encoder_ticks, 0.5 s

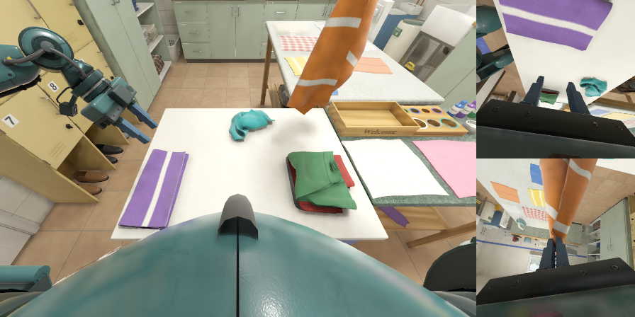R joints 130 40 -91 70 -95 80 7, 612 -283 1391, 78 0 -63, -25 92 -31, 4. L joints 94 66 -90 105 -64 76 -55, 435 229 1031, -2 -48 -88, 100 -4 0, 45. Torso joints 414. Base. Head 0 52. Camera 104 0 1335, 62 0 -78, 0 -100 0
3532,2503,1010,2839,969,2957,2123,4,3114,2798,1022,3245,1315,2907,1419,45,414,0,0,2048,2047,2635

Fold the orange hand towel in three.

3539,2514,1013,2870,959,2946,2121,0,3110,2801,1024,3244,1321,2903,1413,45,414,0,0,2048,2047,2635
